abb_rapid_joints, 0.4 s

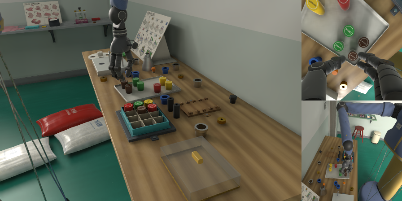R joints 86 19 -116 109 -65 -13 -22, 604 -3 72, 0 0 -100, -94 -35 0, 33, tips 0 -29 177, 15 27 178, -15 27 178. Torso joints 883. Camera 92 -931 460, 52 73 -45, 80 -60 -4
MoveAbsJ [86.0,19.2,-116.0,109.4,-65.1,-12.6,-22.2], vmax, fine, tool0;
g_MoveTo 33.3;
Set_thumb [0.0,-28.6,177.1];
Set_index [15.2,27.2,178.3];
Set_middle [-15.2,27.3,178.5];
Set_torso [882.5];

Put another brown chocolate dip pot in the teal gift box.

MoveAbsJ [84.4,19.1,-116.7,108.1,-64.0,-13.9,-23.4], vmax, fine, tool0;
g_MoveTo 33.4;
Set_thumb [0.0,-27.8,177.0];
Set_index [15.2,27.5,178.4];
Set_middle [-15.2,26.6,178.4];
